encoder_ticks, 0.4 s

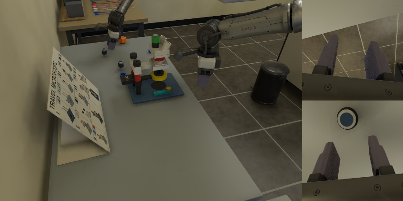R joints 55 47 -93 85 49 -50 55, 540 -306 69, 31 0 -95, 0 -100 0, 47. L joints 75 91 -108 134 66 -67 21, 280 410 233, 0 0 -100, -45 -89 0, 44. Torso joints 463. Base. Camera 645 1016 694, -21 -74 -64, -96 27 -1
2678,2577,994,3019,2609,1481,2676,47,2906,3082,817,3570,2801,1290,2285,44,463,0,0,2048

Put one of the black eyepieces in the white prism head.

2672,2528,998,2920,2640,1512,2626,47,2906,3082,817,3570,2801,1290,2285,44,463,0,0,2048
